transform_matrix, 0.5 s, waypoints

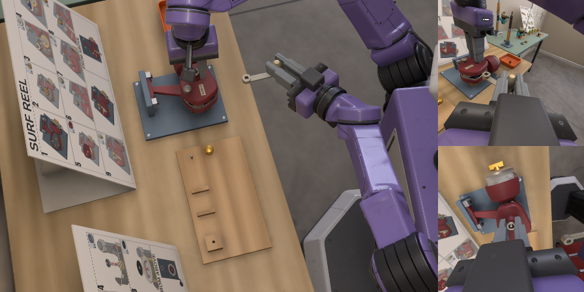R 512 -256 112, 0 0 -100, -100 -7 0, 16. L 351 -232 146, 63 -75 -17, -77 -64 0, 16. Base. Camera 491 477 1321, -1 -42 -91, -100 8 -3
right matrix: 0.073 -0.997 0.001 0.512 -0.997 -0.073 -0.002 -0.256 0.002 -0.001 -1.000 0.112; gripper: 0.016
left matrix: 0.113 -0.766 0.633 0.351 -0.133 -0.643 -0.754 -0.232 0.985 0.001 -0.174 0.146; gripper: 0.016
base: 0.000 0.000 0.000

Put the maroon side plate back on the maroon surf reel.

right matrix: 0.070 -0.998 -0.006 0.512 -0.998 -0.070 0.005 -0.256 -0.005 0.006 -1.000 0.098; gripper: 0.000
left matrix: 0.112 -0.766 0.633 0.350 -0.132 -0.643 -0.754 -0.232 0.985 0.001 -0.174 0.146; gripper: 0.000
